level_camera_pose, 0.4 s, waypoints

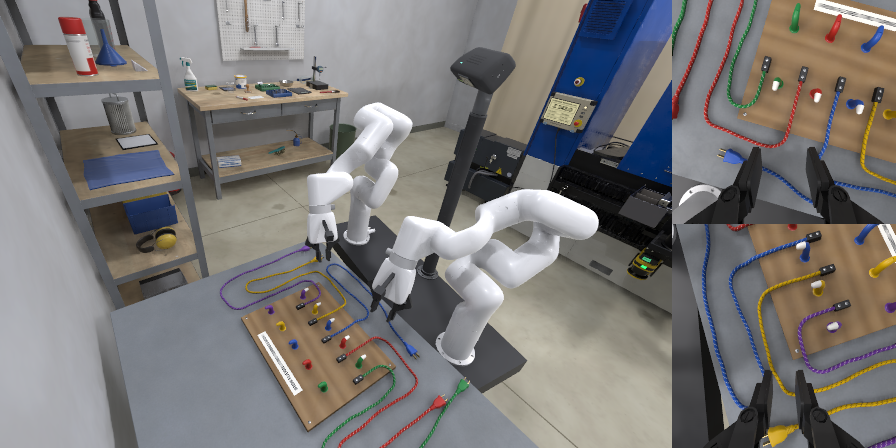R 12 737 882, 13 90 -42, -95 0 -30, 24. L 194 718 629, -22 93 -30, -79 1 62, 46. Camera 858, 4 56 82, 100 -8 0
R503684470513590458405500470024 L548679407478593470421501562046

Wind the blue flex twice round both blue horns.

R517686461520585452408500461024 L558683404492590457402500520046
